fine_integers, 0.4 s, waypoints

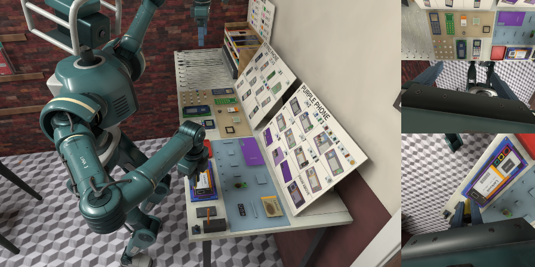R 396 -215 96, 0 -1 -100, 44 90 0, 13. L 381 263 401, 0 0 -100, 0 -100 0, 110. Base. Camera 488 -760 776, -9 75 -65, 99 11 -2
39641,-21483,9584,7058,30593,-87,1278,38060,26342,40075,31408,4,13,11000,0,0,0

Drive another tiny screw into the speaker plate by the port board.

39645,-21438,9585,7066,30610,-55,0,38141,26333,40037,31410,4,-2,11000,10,6,1
